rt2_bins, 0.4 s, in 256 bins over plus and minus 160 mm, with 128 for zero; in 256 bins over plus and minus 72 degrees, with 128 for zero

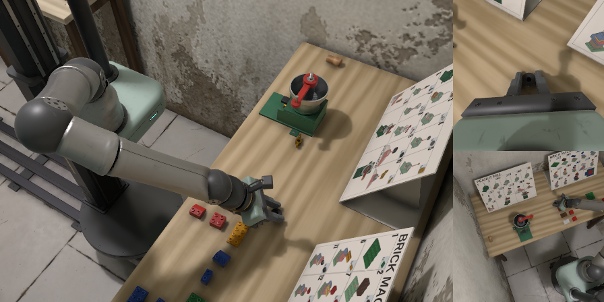R 618 -1 799, 52 43 -74, 64 -77 0, 28. Camera 787 -477 1765, -32 48 -82, 86 51 -3

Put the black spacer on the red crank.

0 124 142 165 128 128 131 255
